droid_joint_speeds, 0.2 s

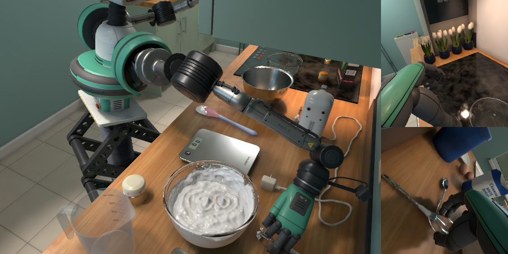R joints 16 112 -57 57 99 -87 98, 91 -796 27, -19 20 -96, -87 -50 7, 35, tips 15 21 124, 23 70 125, 6 72 125, -10 40 66, -21 39 59. L joints 98 2 -59 64 30 -79 81, 699 -66 261, 39 -35 -85, -89 -39 -25, 93, tips 15 7 124, 21 -101 125, 4 -101 125, -12 -101 122, -28 -100 105. Torso joints 228. Base. Camera -275 -1003 632, 42 67 -61, 85 -53 0

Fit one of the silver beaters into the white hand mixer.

[0.00, 0.00, 0.00, 0.00, 0.00, 0.00, 0.00, 0.70, 0.000, 0.008, 0.000, 0.000, -0.016, 0.000, 0.000, -0.013, 0.000, 0.000, 0.000, 0.000, 0.000, 0.000, 0.000, 0.00, 0.00, 0.00, 0.00, 0.00, 0.00, 0.00, 0.03, 0.000, 0.000, 0.000, 0.000, 0.000, 0.000, 0.000, 0.000, 0.000, 0.000, 0.000, 0.000, 0.000, 0.000, 0.000, 0.000, 0.000, 0.000, 0.00]
